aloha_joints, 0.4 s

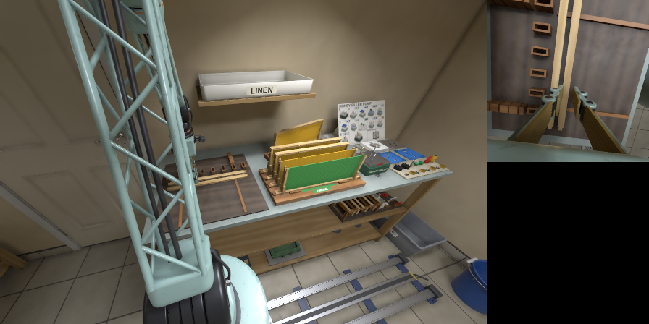R joints 89 20 132 -3 28 94, 29 -520 76, -2 1 -100, 2 100 1, 24. Torso joints 35. Base. Head -106 37. Camera -44 126 629, -22 -77 -60, -96 27 0
[1.559, 0.348, 2.309, -0.044, 0.494, 1.643, 0.14, 0.035, 0.000, 0.000, 0.000, -1.846, 0.647]

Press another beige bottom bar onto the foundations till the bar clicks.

[1.560, 0.362, 2.310, -0.005, 0.470, 1.607, 0.14, 0.035, 0.000, 0.000, 0.000, -1.845, 0.647]
